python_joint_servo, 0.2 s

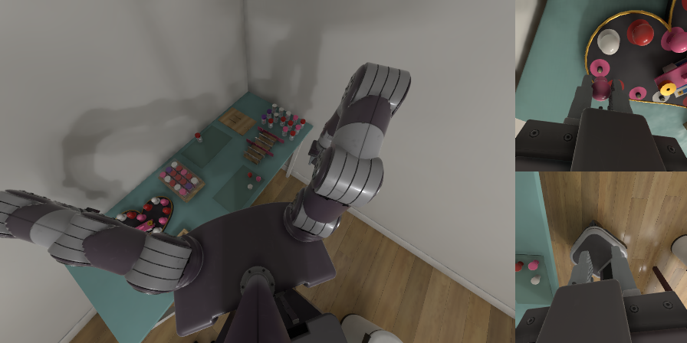R joints 40 10 48 102 0 21 0, 297 -385 204, 0 0 -100, -65 -76 0, 28. L joints 56 77 -9 78 0 34 -87, 338 598 86, 0 -1 -100, -52 -86 1, 25. Torso joints 813. Base. Head -17 63. Camera 2 -16 888, 43 -14 -89, -30 -95 0
right.servo_j([0.696, 0.173, 0.830, 1.775, 0.001, 0.366, 0.004])
right.gripper.move(0.028)
left.servo_j([0.976, 1.352, -0.157, 1.357, 0.008, 0.595, -1.527])
left.gripper.move(0.025)
torso.move(0.813)
base.move(0.000, 0.000, 0.000)
head.move(-0.302, 1.101)

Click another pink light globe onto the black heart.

right.servo_j([0.696, 0.173, 0.831, 1.775, -0.001, 0.365, 0.006])
left.servo_j([0.977, 1.379, -0.155, 1.331, 0.004, 0.586, -1.525])
left.gripper.move(0.000)
